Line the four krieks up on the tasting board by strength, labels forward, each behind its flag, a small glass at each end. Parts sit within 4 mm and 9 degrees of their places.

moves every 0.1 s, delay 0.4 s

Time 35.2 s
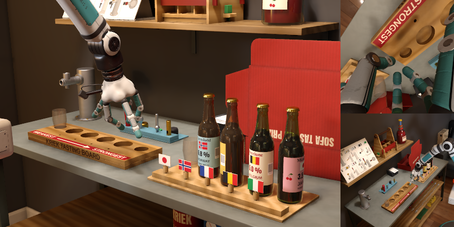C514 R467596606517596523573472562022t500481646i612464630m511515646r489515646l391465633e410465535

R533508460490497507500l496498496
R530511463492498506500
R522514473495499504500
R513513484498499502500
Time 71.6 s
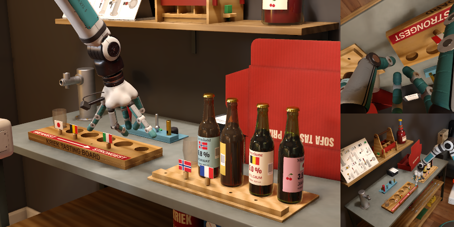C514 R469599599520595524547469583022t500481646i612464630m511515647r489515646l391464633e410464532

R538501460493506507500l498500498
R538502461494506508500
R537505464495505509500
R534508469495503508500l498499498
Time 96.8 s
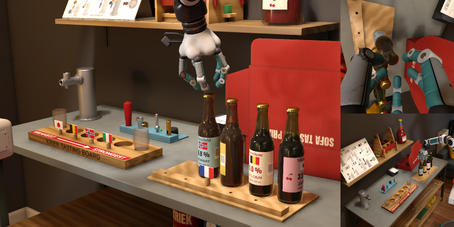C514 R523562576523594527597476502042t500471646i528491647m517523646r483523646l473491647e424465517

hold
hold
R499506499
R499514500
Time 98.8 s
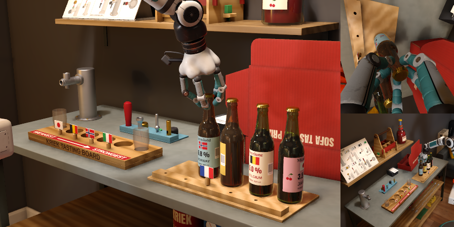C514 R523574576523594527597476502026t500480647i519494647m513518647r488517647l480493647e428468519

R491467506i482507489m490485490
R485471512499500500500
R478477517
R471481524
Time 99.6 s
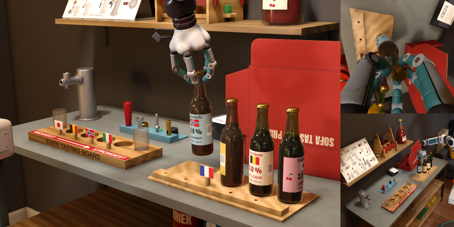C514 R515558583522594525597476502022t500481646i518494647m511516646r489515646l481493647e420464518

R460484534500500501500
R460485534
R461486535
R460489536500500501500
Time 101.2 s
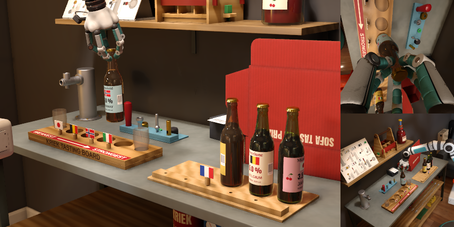C514 R450551642520595522598479501022t500481646i518494647m511516646r489515646l481494647e398463536

R497518500
R500509498
R500501498
hold
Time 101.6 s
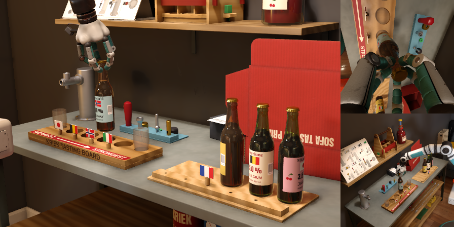C514 R442562649520596522598480501022t500481646i518494647m511516646r489515646l482494647e397467545

hold
hold
hold
R502497498
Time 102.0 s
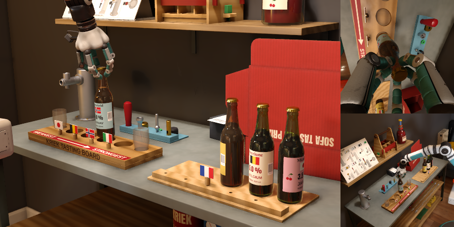C514 R442565649520596522598480501022t500481646i518494647m511516646r489515646l481494647e398468545

hold
hold
R500497498
hold
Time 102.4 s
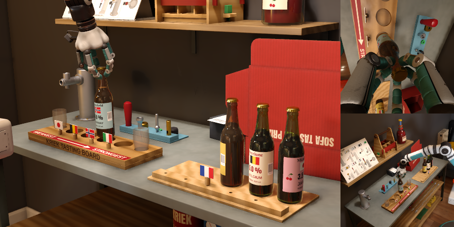C514 R442565649520596522598480501022t500481646i518494647m511516646r489515646l481494647e398468545

hold
R499500498i482508489m492485491r510485490l519508488
R498503498
R498507498
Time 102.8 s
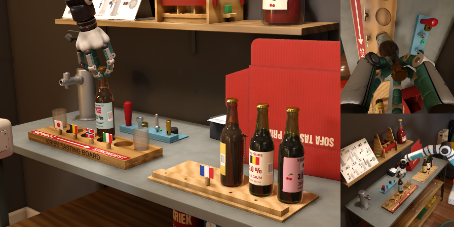C514 R442565649520596522598480501022t500481646i518494647m511516646r489515646l481494647e398468545

R499509498
R501510498
R502509499
R502506498
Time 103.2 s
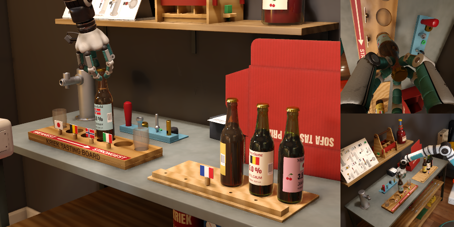C514 R442567649520596522598480501022t500481646i518494647m511516646r489515646l482494647e398468546

hold
hold
hold
R500499499t500509496i486506493m493489494r508489493l515506492
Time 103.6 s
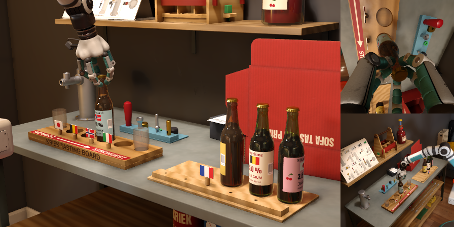C514 R442572649520596522598480501022t500481646i518494647m511516646r489515646l482494647e398470547

R500498499t500503499i495502498m498496498r503496498l505502498
Rt500499500i501500500m501500500r499500500l499500500
Rr499500500
Rt500499499m500500499r500500499
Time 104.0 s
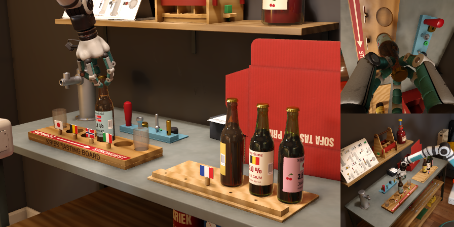C514 R442572649520596522598480501022t500481646i518494647m511516646r489515646l482494647e398470547

Ri500500499m500500499r500500499l499500499
Rt500497499i502499499m501502499r498502499l497499499
Rt500493500i508497499m504506499r496506499l492497499
Rt500491501i511497500m507509500r494508500l491497500
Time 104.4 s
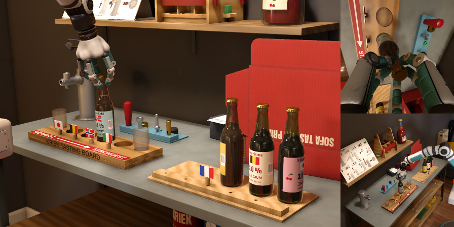C514 R442572649520596522598480501026t500479646i520493647m513517647r487517647l480493647e398470547

Ri508498500m506508500r496506501l493498500
Rm503503501
R500497498l499500500
R500487498m499499500
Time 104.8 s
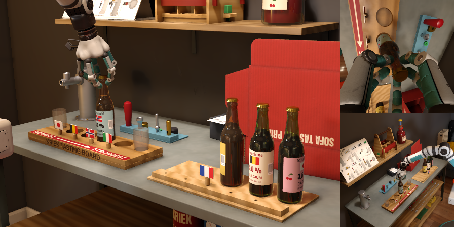C514 R442572649520596522598480501034t500475645i523492646m514521646r485520646l476492646e398470547

R501475498t500501500i499500500m499499500r501499500l501501500
R503469496m499498499r501498499
R507469492500501500500t500505498i493502497m495494497r505493497l507502497
R517476483500503500500t500501500i499500500m499499500r501499500l501500500
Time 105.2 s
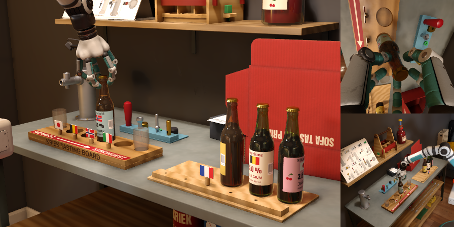C514 R442571649520596522598480501045t500470646i529490646m519526647r482524647l471490646e398470547

R528483473500505500500t500505499i493502498m496495498r504494498l507502498
R535490466500509500500t500498501i502500501m501502501r498503501l498499501
R538493463500511499500i502500501m501501501r498503501l498499501
R538496462500513499500
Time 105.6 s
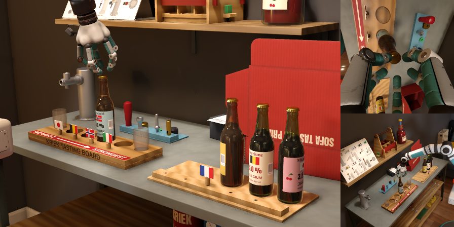C514 R444559647520595522598480500038t500472646i526491645m516522645r485521645l474492645e398467543

R539497462500514499500
R539498461500514499500
R539499461500513499500
R539499462500513499500
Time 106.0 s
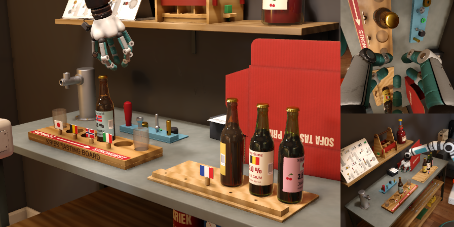C514 R459555633523595520597479487040t500472646i526492646m516523646r484522646l474491646e400463536

R539498462500514499500
R539499461500514499500
R539499461500513499500
R539499462500513499500
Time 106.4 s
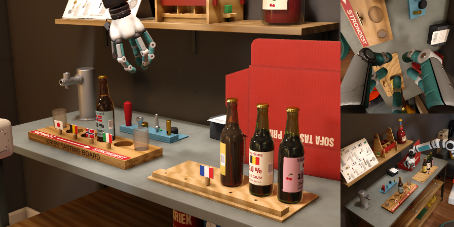C514 R476555617527595515592478467041t500471646i527491646m517523646r483523646l473491646e403461530

R538499462500514499500
R538499462500514499500
R539499462500513499500
R539500462500513499500
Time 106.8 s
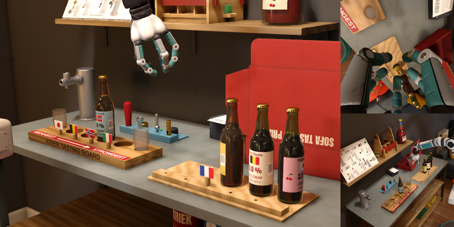C514 R493555602531595509584478450041t500471646i527491646m517523646r483523646l473491646e408461526

R539500462500514498500
R538501462499513498500
R538502463499512499500
R537505464500510499500
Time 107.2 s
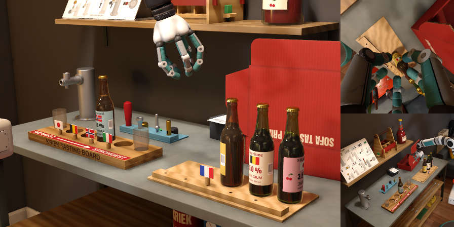C514 R510555586533594503572478434041t500471646i527491646m517523646r483523646l473491646e414462524

R534508466500508499500
R524511475
R513512485500502499500
R505507494
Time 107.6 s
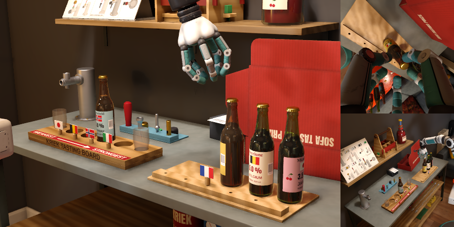C514 R527556570534594497558476422041t500471646i527491646m517523646r483523646l473491646e422466522

hold
hold
hold
hold
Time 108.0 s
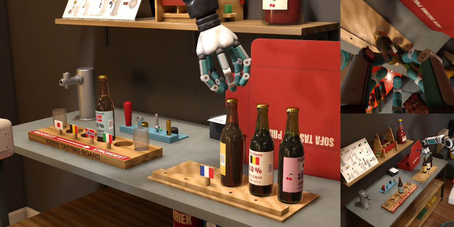C514 R537561561534594495553476418041t500471646i527491646m517523646r483523646l473491646e429470521

hold
R498500500
hold
R498499500
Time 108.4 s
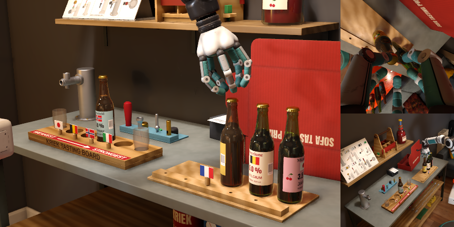C514 R537561561535594495553476419041t500471646i527491646m517523646r483523646l473491646e429470521

hold
hold
R500506499
R500514499
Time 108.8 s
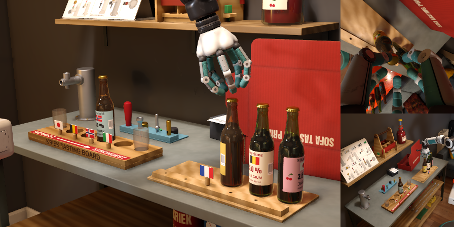C514 R537561561535594495553476419041t500471646i527491646m517523646r483523646l473491646e429470521

R499521499
R499522499t500501500i499500500m499499500r501499500l501501500
R499520499t500505500i496501500m498497500r503496500l504502500
R499515499
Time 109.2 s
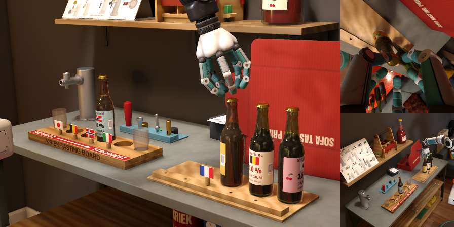C514 R537563561535594495553476419041t500471646i527491646m517523646r483523646l473491646e429470521

R499508500500500500500t500505500i496501500m497496500r503496500l504501500
Rt500505500i496501500m497496500r503496500l505501500
Rt500504500i496501500r503496500
Rt500505500i496501500m497496500r503496500l505501500
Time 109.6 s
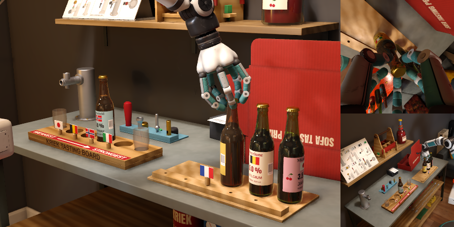C514 R537572561535594495553476419037t500474646i526492646m516522646r484522647l474492646e432472522

Rt500505500i495502500m497496500r503496500l505502500
R499499499t500499500m500500499r500499500l505502500
Rt500499499i495502500m500500499l500500499
Rt500506497i494502497m495493496r505493496l507502496
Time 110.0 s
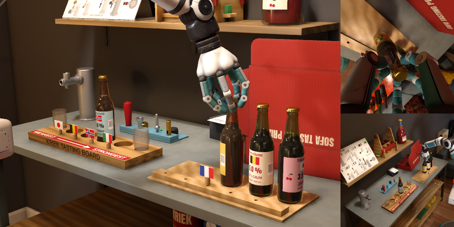C514 R537574562534594494553476419027t500479647i521493647m513518647r487517647l479493647e432473522

Rt500512495i487504492m490487493r509487492l514504492
Rt500515493i482506488m487482489r513483488l520506489
R499493499
R499481499i483505490r512484489
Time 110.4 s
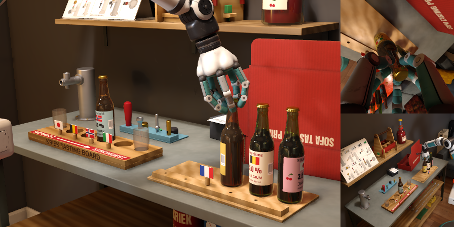C514 R537574561534594494553476419027t500479647i519494648m513518647r488517647l480494647e432473522

R498471502500497500500m489485490
R493467505500494500500i484506490
R488472509500490500500
R483479514500487500500
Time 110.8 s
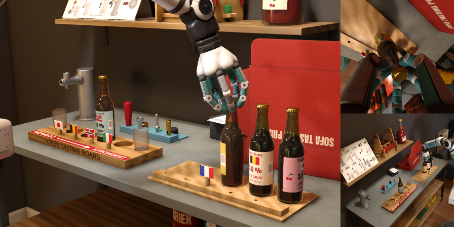C514 R536573561534594494553476419022t500481646i517494646m512516646r488515647l482494646e432473522

R478485519501485500500
R473487523501484500500
R471488525500484500500
R470489526500484501500i485505491
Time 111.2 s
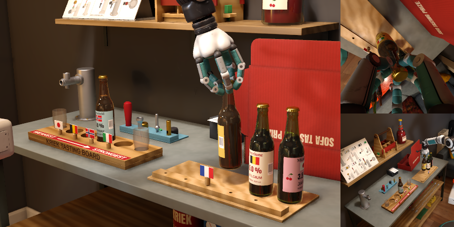C514 R533562564534594498561476425022t500481646i517494646m512516646r488515647l482494647e428469521

R471490525500485501500
R472490524500485501500
R472490524500484501500
R472489524500484500500
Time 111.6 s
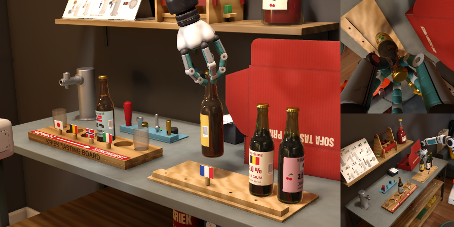C514 R522557574534594506577476441022t500481646i517494646m512516646r488515647l482494647e420464520

R472490524500484500500
R472490524500485501500
R472490524500485501500
R471490525501484501500
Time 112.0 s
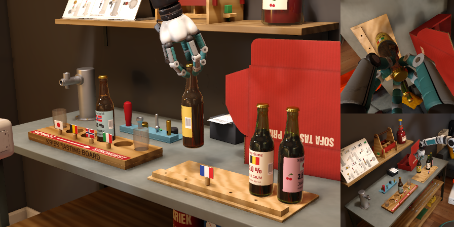C514 R510554585530594513589477461022t500481646i517494646m512516646r488515647l482494647e414461520

R472490524501484500500
R471490524500484500500
R471490525500484501500
R471490526500485501500
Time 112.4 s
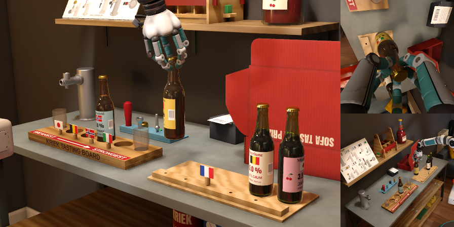C514 R498551596526595519596477482022t500481646i517494646m512516646r488515647l482494647e409459521

R472492525500485501500
R472492525500484500500t500514492i486505492m488485490
R472493524500484500500
R471494525500484501500
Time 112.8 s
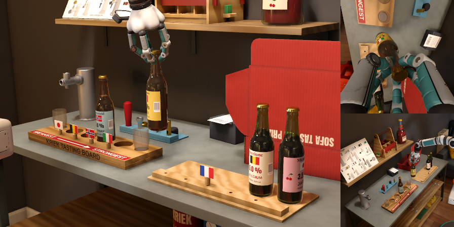C514 R486548607520595524597478505022t500481646i517494646m512516646r488515647l482494647e405458521

R473496524500484501500
R474497524500484500500
R477499522500485500500
R481500520500485500500
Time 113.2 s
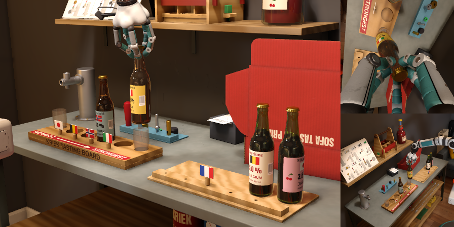C514 R473546619514595528594478527022t500481646i517494646m512516646r488515647l482494647e403458524

R485505516500484501500
R490511512500484501500
R494521509500486500500
R498533505500488500500
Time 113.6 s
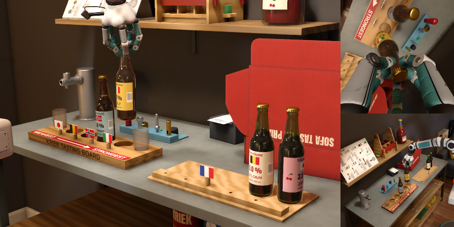C514 R462546629507595530585479548022t500481646i517494646m512516646r488515647l482494647e402460528

R499536502500492500500
R500530499500496500500
R500517498t500515492i487504493r513485489l519506489
R500506498
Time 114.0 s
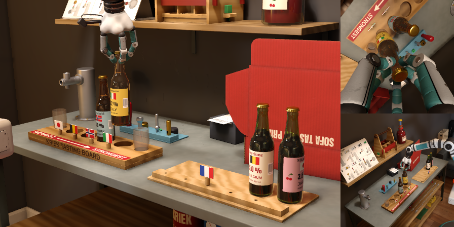C514 R458553635500595530572479566022t500481646i517494646m512516646r488515647l482494647e404463533

hold
R500497498
hold
hold
